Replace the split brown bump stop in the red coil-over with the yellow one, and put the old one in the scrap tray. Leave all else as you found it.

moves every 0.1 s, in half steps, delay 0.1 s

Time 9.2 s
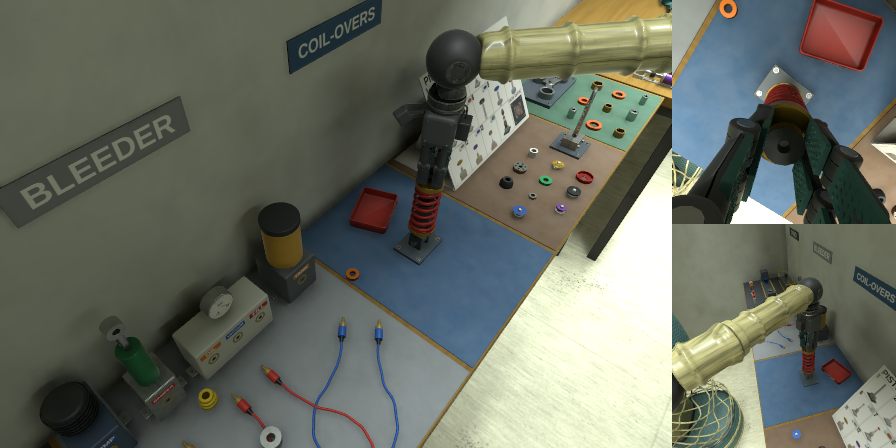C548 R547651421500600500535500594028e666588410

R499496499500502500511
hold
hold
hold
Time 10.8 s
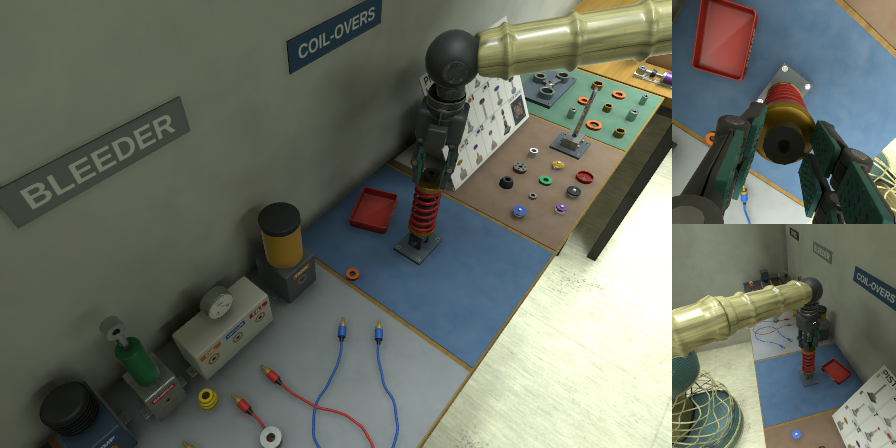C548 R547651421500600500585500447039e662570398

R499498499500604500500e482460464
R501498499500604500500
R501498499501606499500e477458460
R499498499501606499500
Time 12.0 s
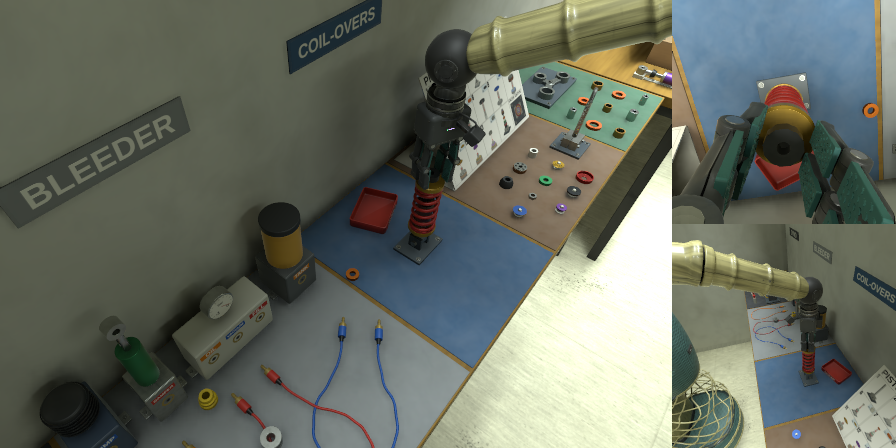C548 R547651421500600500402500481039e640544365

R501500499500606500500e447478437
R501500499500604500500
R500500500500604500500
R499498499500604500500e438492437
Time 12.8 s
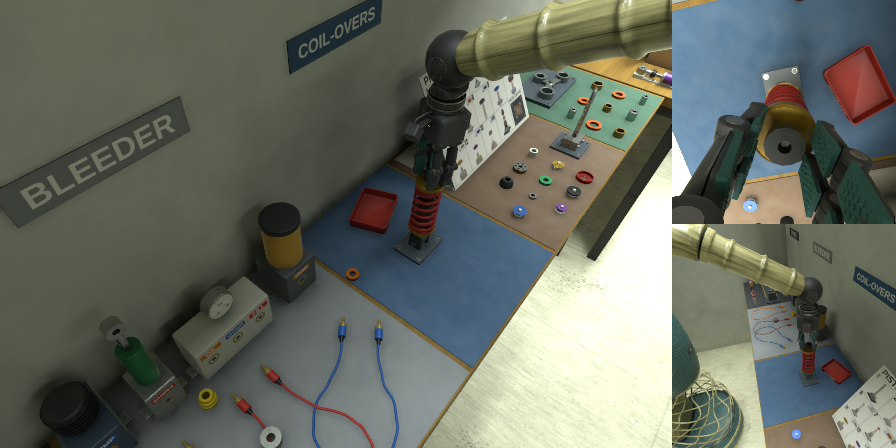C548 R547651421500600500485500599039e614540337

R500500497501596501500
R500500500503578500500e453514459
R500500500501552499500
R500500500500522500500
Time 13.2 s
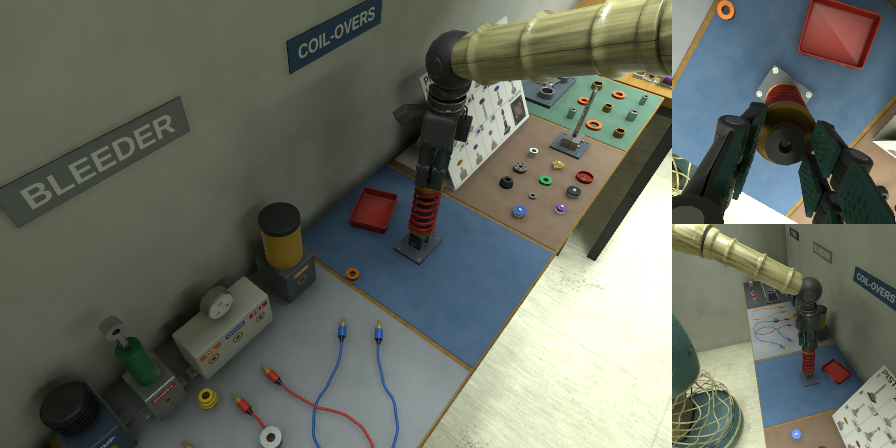C548 R547650421500600500548500588039e603543327

hold
hold
R501500499500500500460
hold
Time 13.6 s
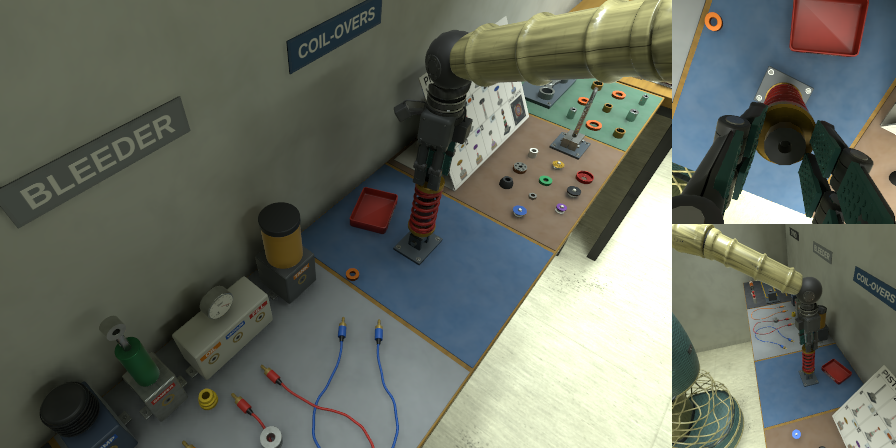C548 R547650421500600500553500585039e603543327

R500500500
hold
R500500500500484500500
R500500500499460499500
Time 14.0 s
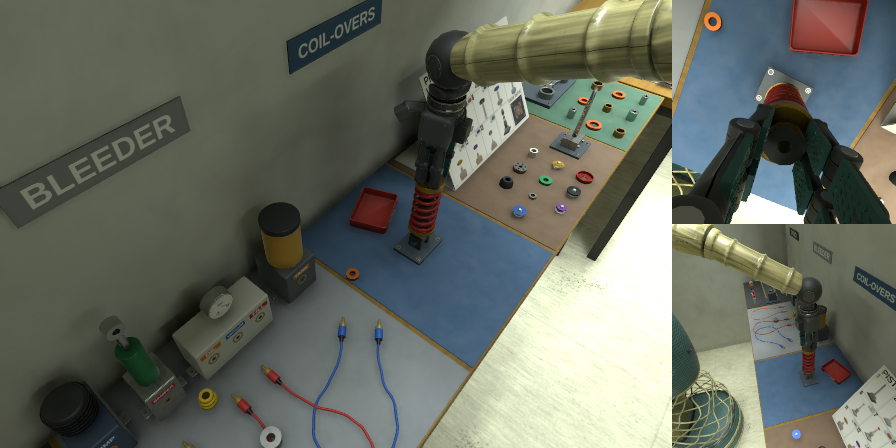C548 R547651421500600500551500586028e604543328

R500500500499434499500
R500500500500412500500
R500500500499398501500e569484558
R500500500499394501500
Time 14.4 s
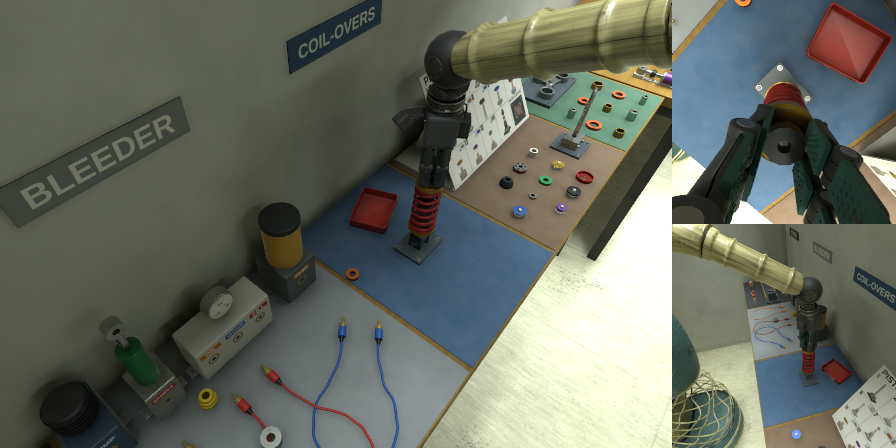C548 R547651421501600501499499600028e614540337

R499500499497394500500e573494568
R500498497497396500500
R500498497497396500500
R500498497497396500500e566514573
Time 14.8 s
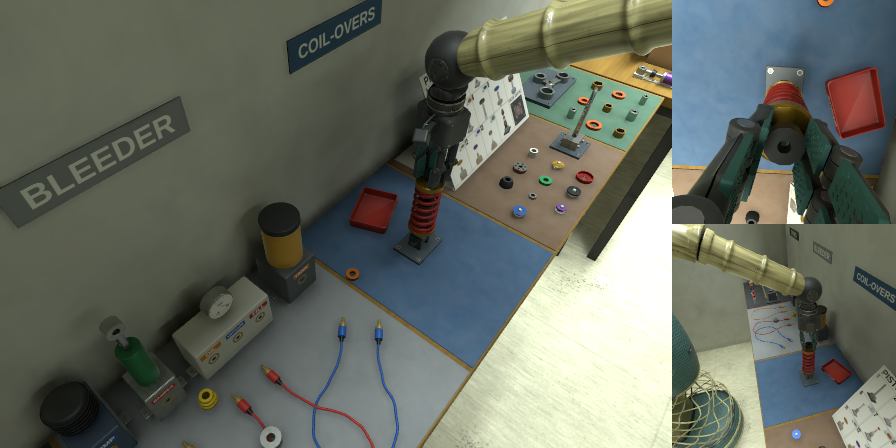C548 R547651421500600501427499569028e628540350

R500498497497396500500
R500498497496394499500
R500498497496394499500e558528573
R500498497497394500500
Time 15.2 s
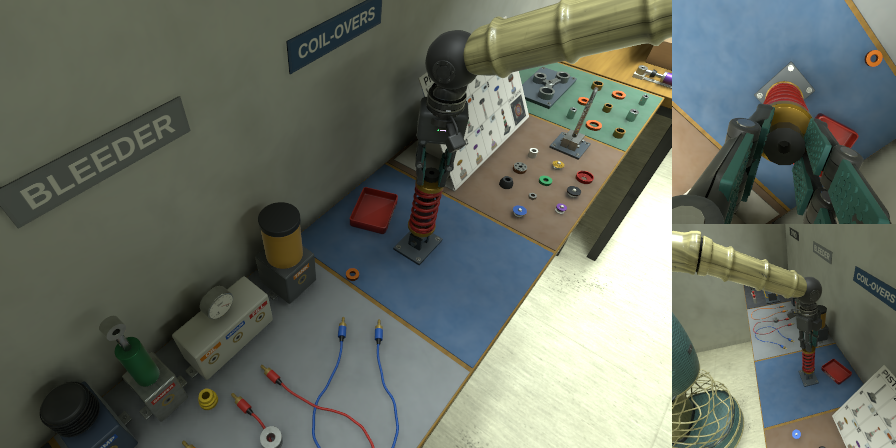C548 R547651421500600501400500496028e641544365

R501498499497396500500e552536567
R501498499499396499500
R501498499499394499500e543542562
R501498499499394499500
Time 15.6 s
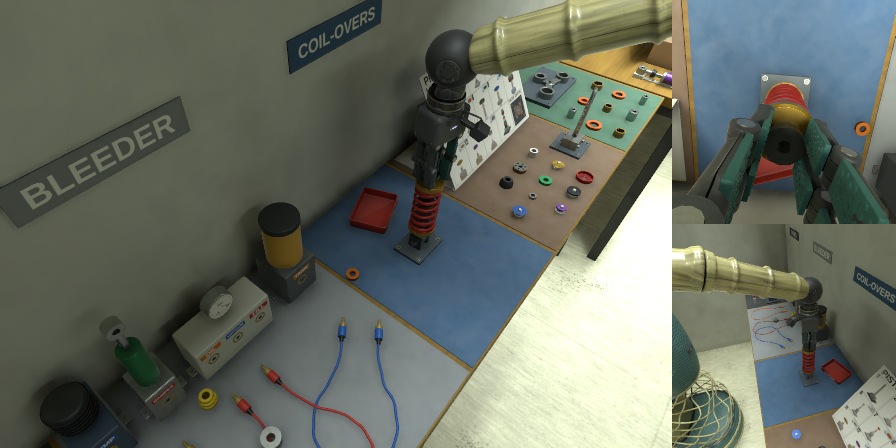C548 R547651421500600501433500425028e651552379

R501498499499394499500
R501498499499396499500e533546553
R501498499499396499500
R501498499499396499500
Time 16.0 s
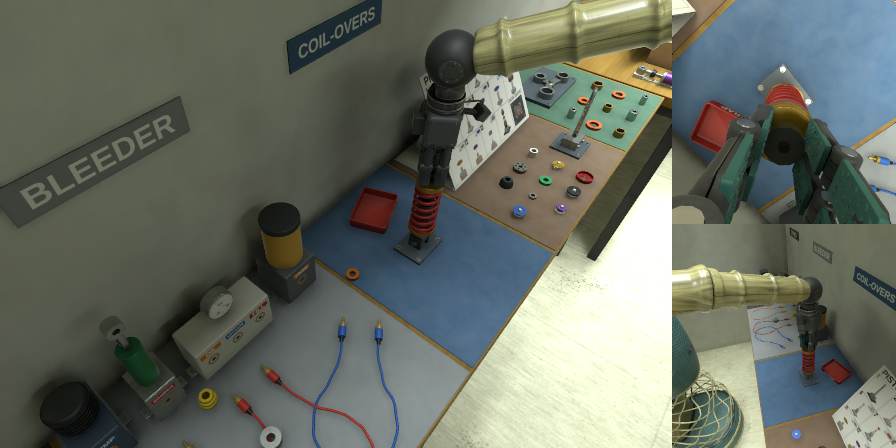C548 R547651421500600500507500400028e658561390

R501498499500394500500e523544543
R501498499499394499500
R503498500499396499500
R503498500499396499500e515542533
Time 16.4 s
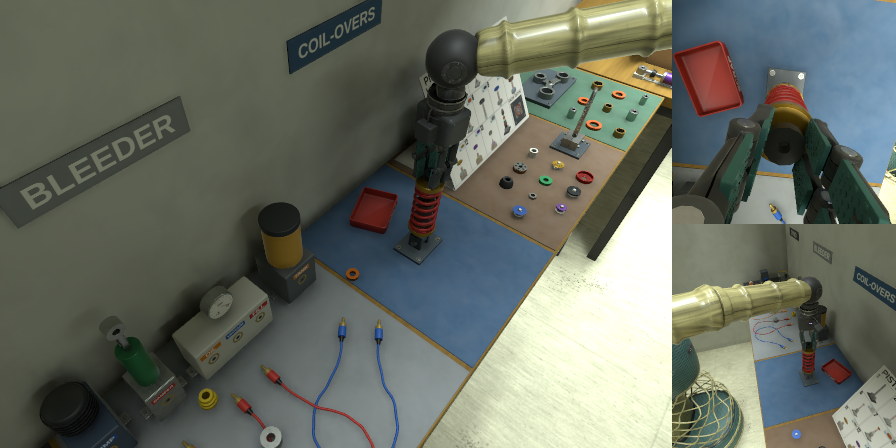C548 R547651421500600500576500435028e662570398

R503498500499394499500
R501498501499394499500
R500498500500394500500e508538527
R500498500500396500500
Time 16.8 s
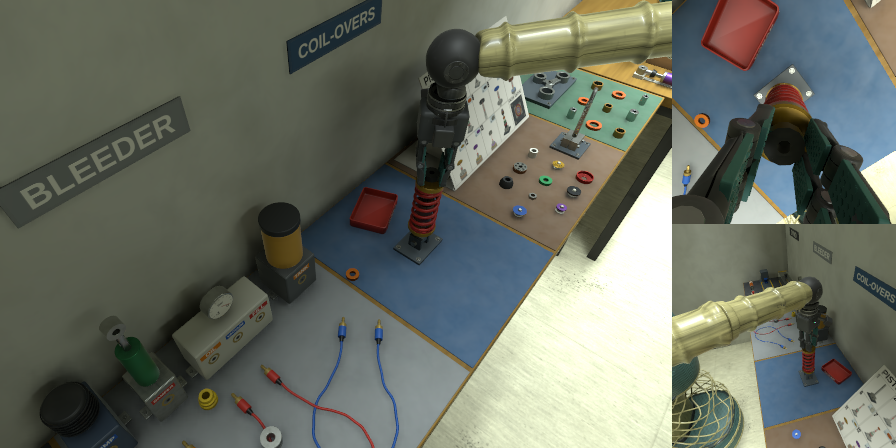C548 R547650421500600500600500510028e665579404

R500498500500394500500e505536521
R500498500500394500500
R500498500501404499500e503530517
R500498500501422499500
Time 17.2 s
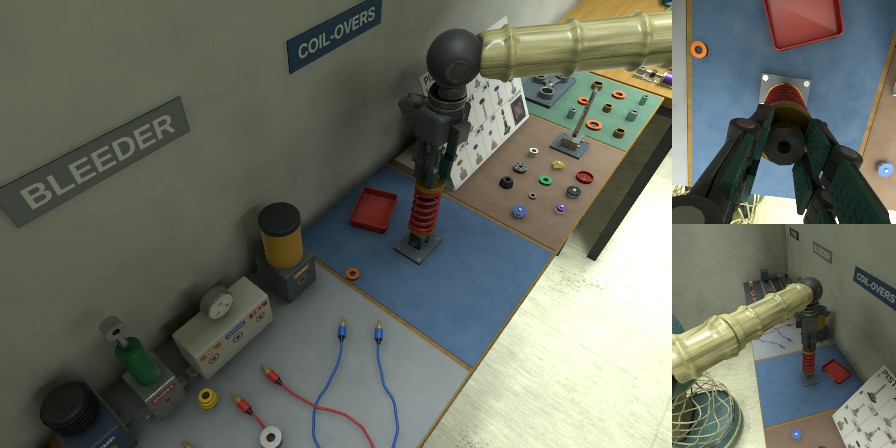C548 R547650421500600500563500578028e666586409

R500498500500448500500
R500498500500478500500
hold
hold
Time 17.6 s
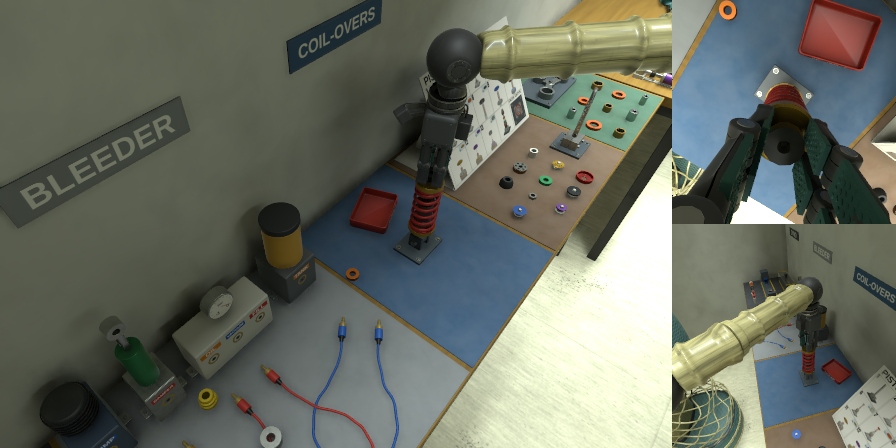C548 R547650421500600500535500594028e666588410

R500498500501500499512
hold
R500498497500502500500
hold
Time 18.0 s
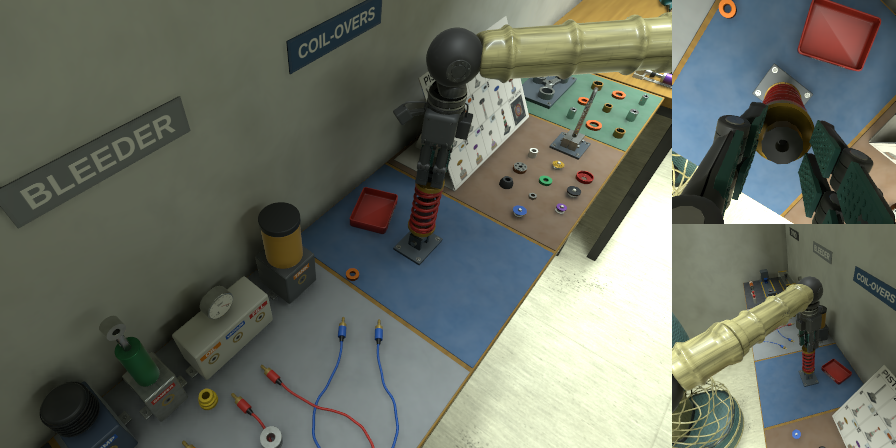C548 R547650422500600500535500594040e666588410

R499500499500504500500
R499500499500526500500
R499500499500554500500e498488493
R500498497500580500500
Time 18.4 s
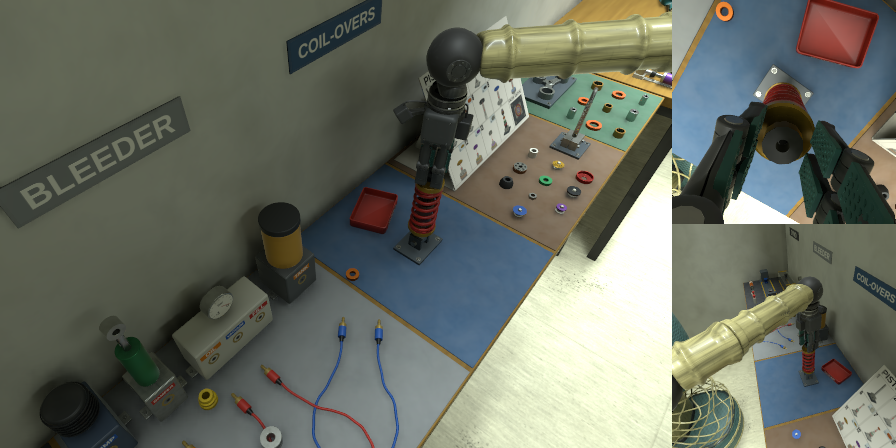C548 R547650421500600500548500588040e666587409

R500498500500596500500
R500500497500602500500e495468482
R499500499500606500500
R500500500500606500500e491466478
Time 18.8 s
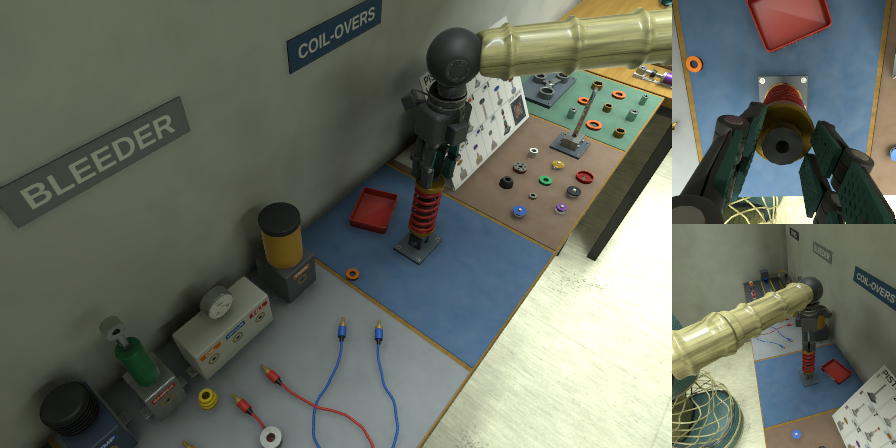C548 R547650421500600500594500534040e665579405

R500498500500604500500
R500498497500604500500e489464474
R499498499500604500500
R499498499501606499500e485460469
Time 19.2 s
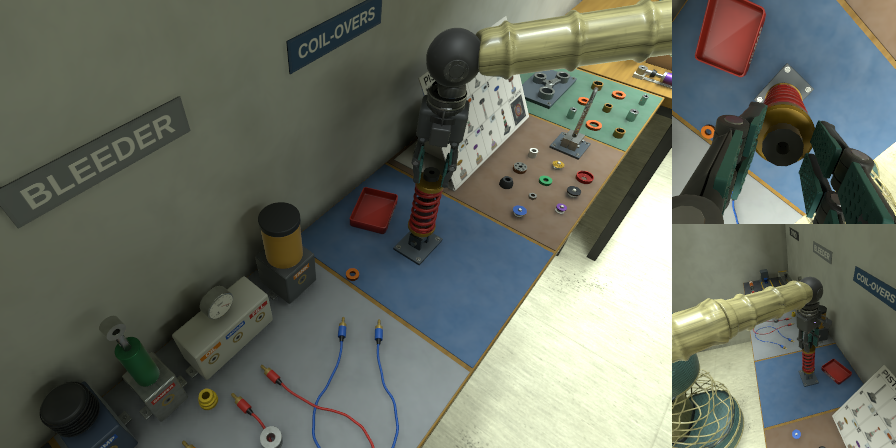C548 R547650421500600500590500456040e663571399

R500498500501606499500
R499498499500606500500
R500500497500604500500e482460461
R501500499500604500500
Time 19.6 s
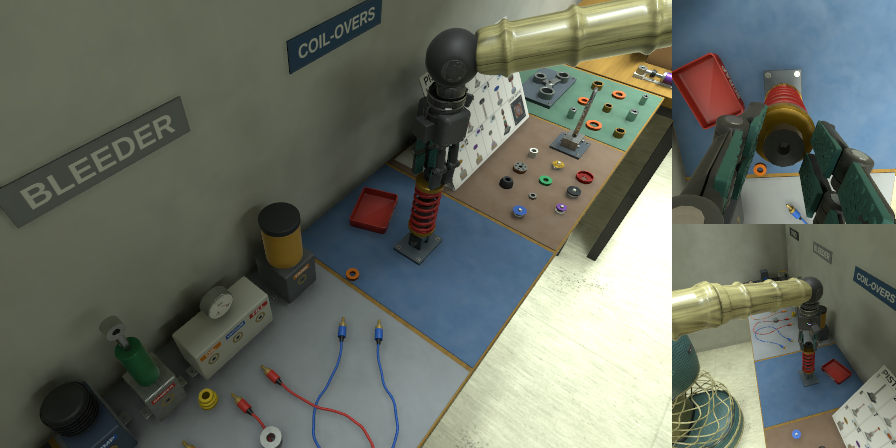C548 R547650421500600499531499405040e659562391

R500498500500606500500
R499498499501606499500e471458452
R499498499501604499500
R500500500501604501500
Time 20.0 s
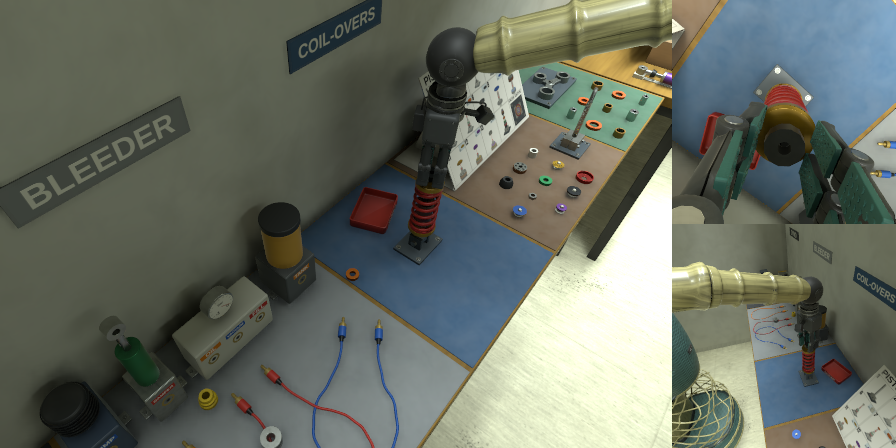C548 R547650421500600500453500412040e652553380

R500498500501606501500e463460443
R500498497500604500500
R499500499500604500500
R500500500500604500500e448470438
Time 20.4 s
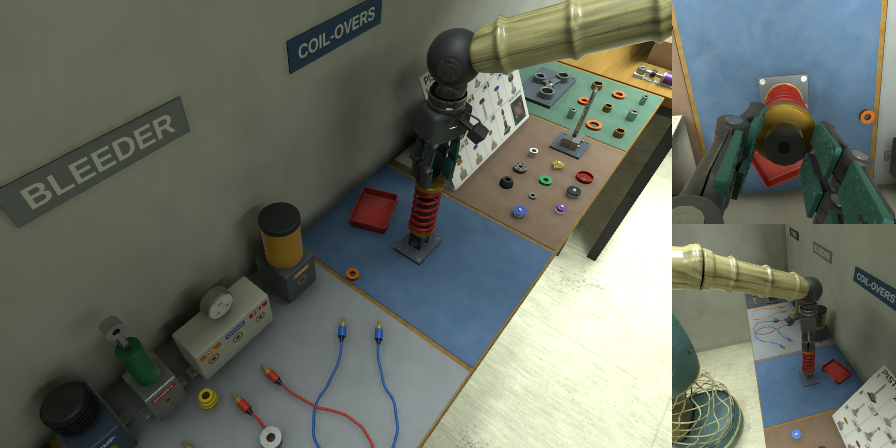C548 R547650421499600500404499472040e643545367

R501498499501604499500
R501500499501604499500e444480437
R499500499500606500500
R499500499500604500500
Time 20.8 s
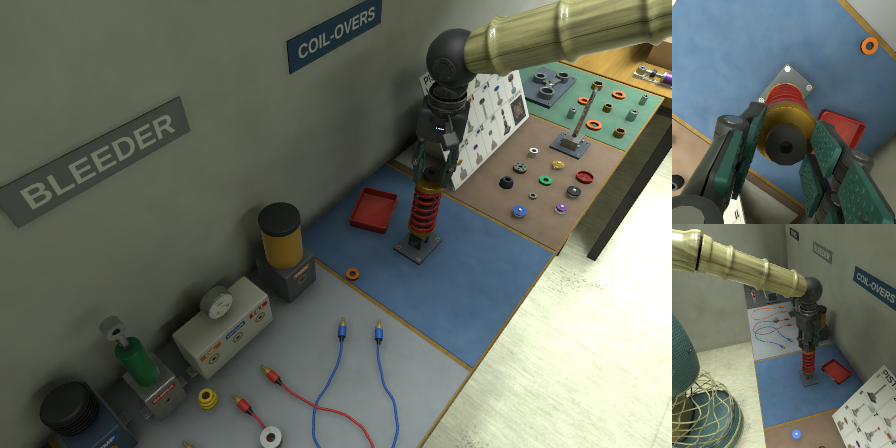C548 R547650421500600500413500549040e631540353

R500498500500604500500e437492436
R499500499501604499500
R500500500501604499500e435502437
R499500499503604500500
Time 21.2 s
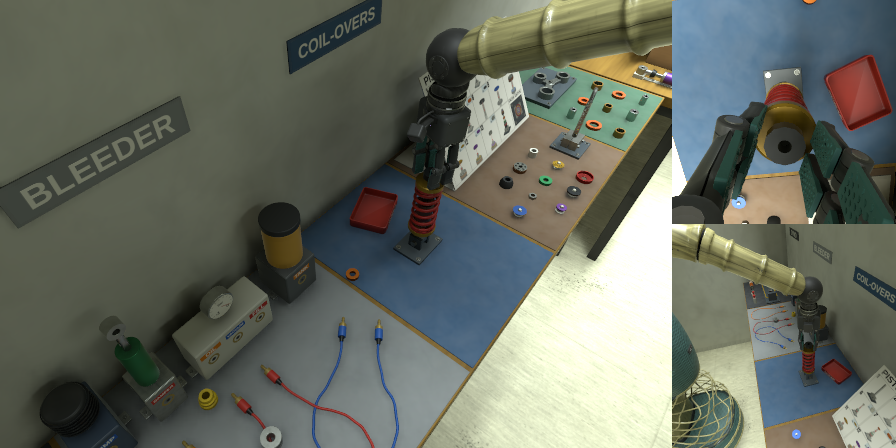C548 R547650421500600500475500597040e616540339

R501500499501602501500
R501500499500588500500
R500500500500566500500e459512468
R500500500501536499500
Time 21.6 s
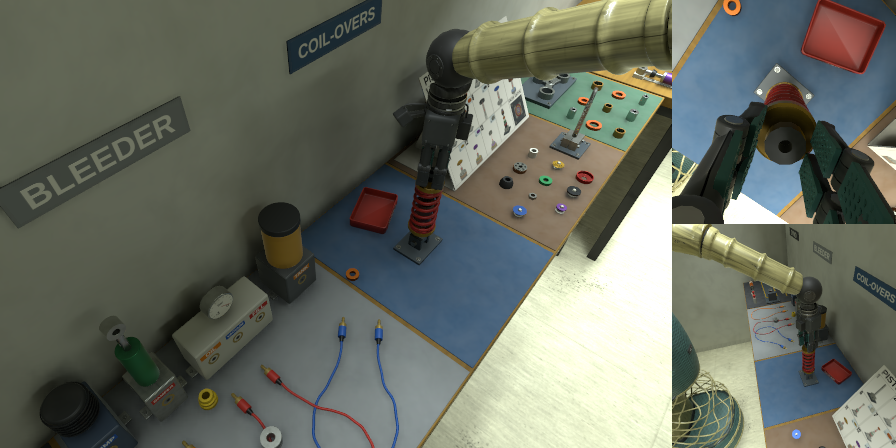C548 R547650421500600500544500590040e605542329

hold
R499500499500500500500
R500500500500500500460
hold
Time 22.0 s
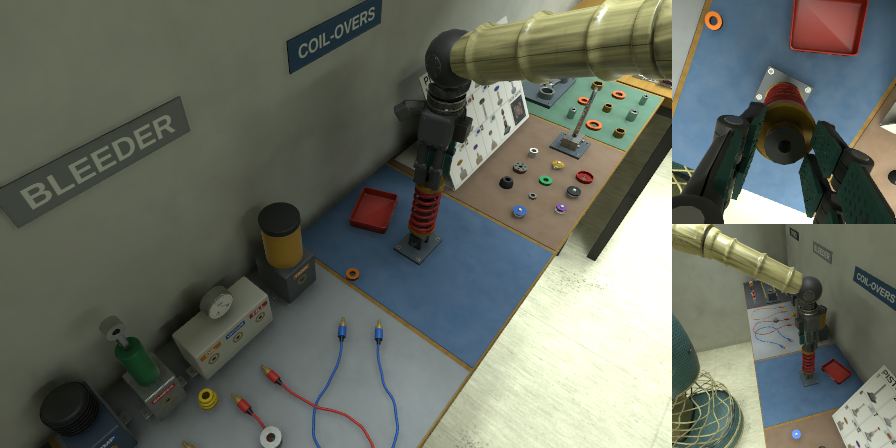C548 R547650421500600500552500585040e603543328

hold
hold
R501500499500496500500
R501500499500474500500
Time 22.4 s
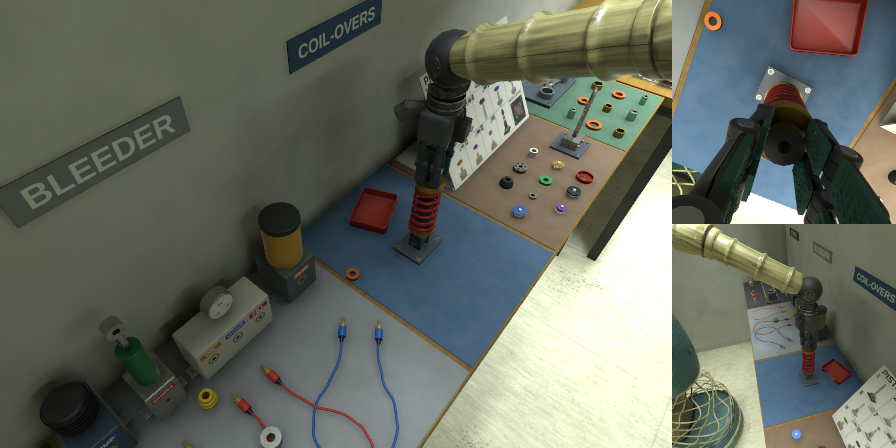C548 R547650421500600500552500585028e604543328

R501500499500446500500
R501500499499420499500e554486548
R501500499499404499500
R501500499497394500500
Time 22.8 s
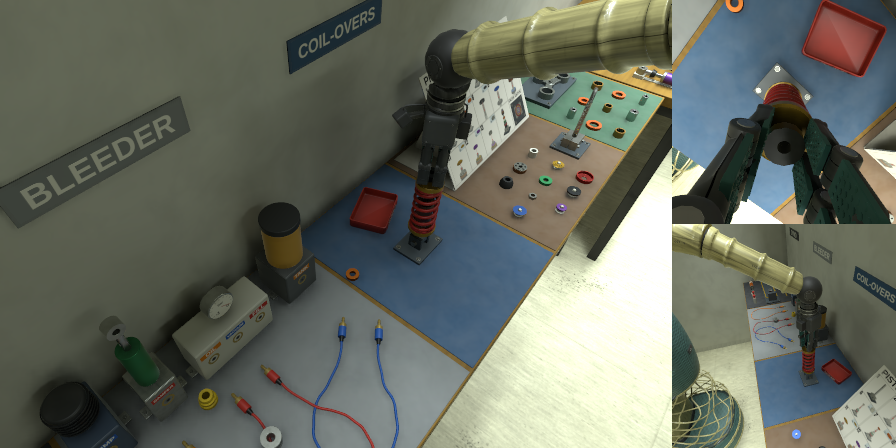C548 R547650421501600501509499600028e614540336

R501500499497394500500
R501500499497394500500e572500570
R501500499497394500500
R501498499497394500500
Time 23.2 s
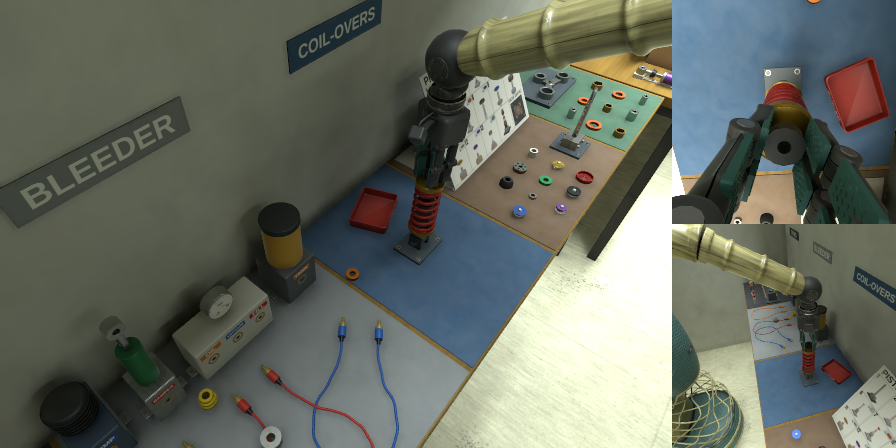C548 R547650421500600501435499576028e628540350

R500498497497394500500e565518574
R500498497499394499500
R501498499499392499500e559528574
R501498499499392499500
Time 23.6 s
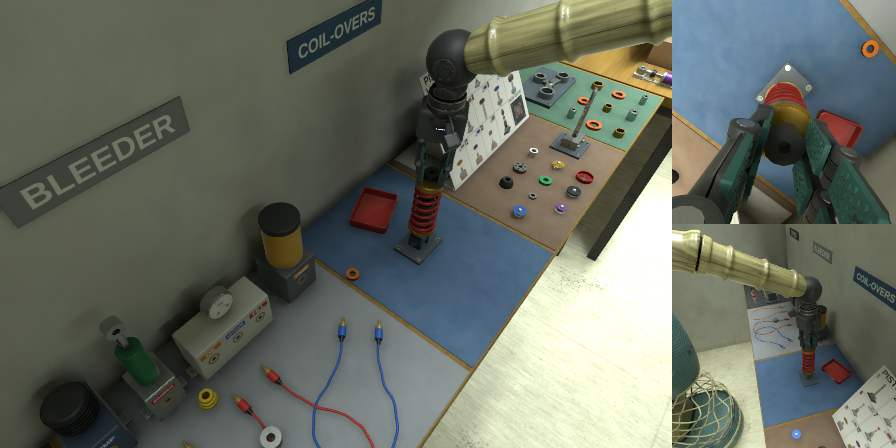C548 R547650421500600501400500506028e641544364

R501498499497396497500
R501498499497396497500e545540566
R501498499499394499500
R501498499499394499500
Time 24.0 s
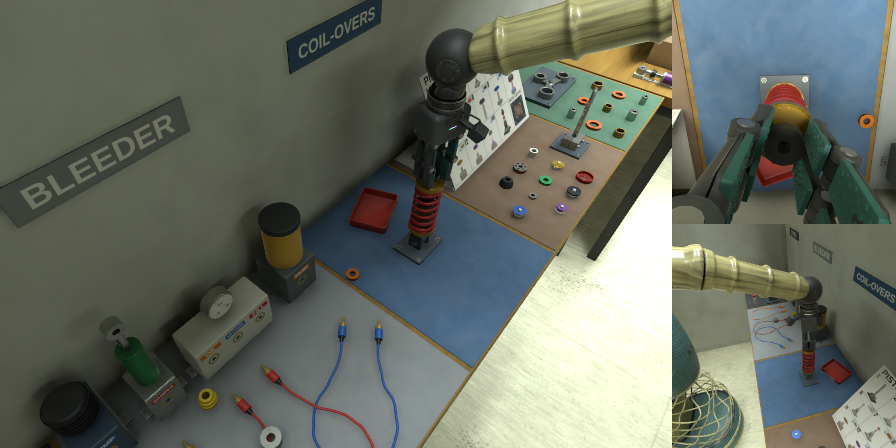C548 R547650421500600500426500433028e651551378

R501498499499394499500e536544555
R501498499499394499500
R501498499500394500500
R501498499500396500500e527546547
